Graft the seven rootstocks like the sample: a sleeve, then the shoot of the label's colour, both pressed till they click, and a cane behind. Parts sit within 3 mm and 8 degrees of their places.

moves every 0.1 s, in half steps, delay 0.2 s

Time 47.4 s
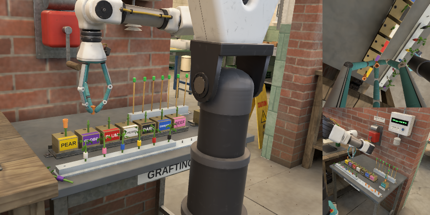C515 R452566481501600500560499420007t500491699i509506700m492506699e539496506

hold
hold
hold
R498506498
R498516498i487493495m509496497
R498524498
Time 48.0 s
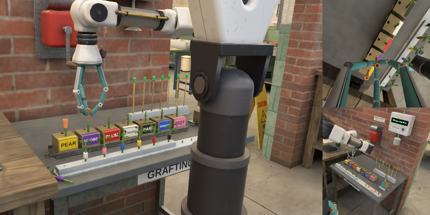C515 R449568480500600500560500420007t500491698i509506700m492506699e538496505

R498526498
R498524498
R498520498
hold
R498506498
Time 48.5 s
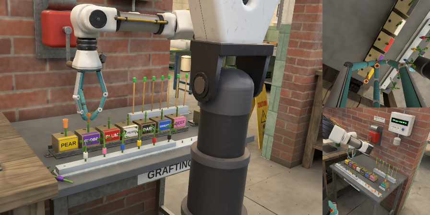C515 R449572480500600500560500420007t500491698i509507700m492505699e538498504

hold
Rt500506499m510497497
hold
hold
Rt500504498i490495496m508498497
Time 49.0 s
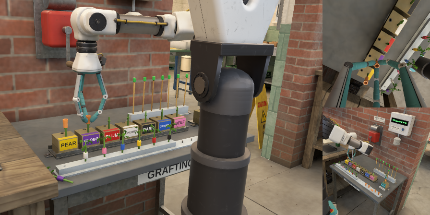C515 R449574480500600500560500420007t500491699i509507700m492506699e538498503

Rt500501499i497498499m503499499
Rt500499500i501500500m499500500
Rt500499500i501501500m499501500
Rt500498500i501501500m498501500
Rt500498500i502501500m498501500
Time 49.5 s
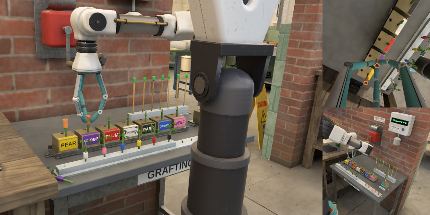C515 R449574480500600500560500420009t500490699i510507700m491506699e538498503

Rt500494500i504502500m495503500
Rt500491500i507503499m493504500
Rm494503500
Ri503501500
hold
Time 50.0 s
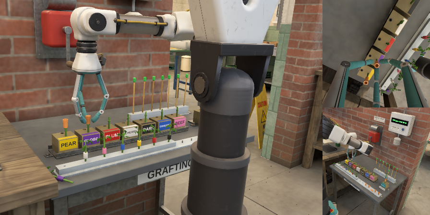C515 R449574480500600500560500420024t500482699i516510700m485510699e538498503

R500496498
R500494498
R498484498
R501474496
R503464492
R508462485
R516470476
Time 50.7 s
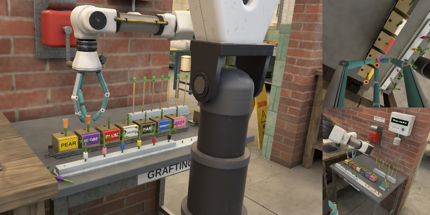C515 R449572480500600500560500420028t500480699i518511700m483510699e538498504

R521480471
R516494474
R511504483
R504514490
R501522496
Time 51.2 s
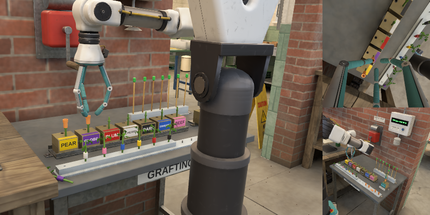C515 R452567477500600500560500420028t500480699i518511700m483510699e539497505

R502540498
R502554500
R504550499
R507548497t500496503
Rt500493505
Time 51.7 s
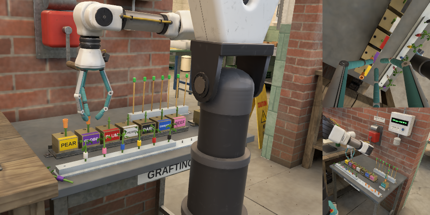C515 R452570477499600500560501420026t500483697i518511700m483510699e540499504

Rt500491506
Rt500489507
Rt500488507
R509540493t500487508
R507524493t500487507
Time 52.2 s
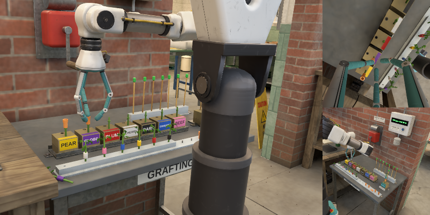C515 R451571477497600502560504420024t500486696i518511700m483510699e540499504

R509504493
R511478496t500487505
R518456503t500488504
R542446517
R572450529
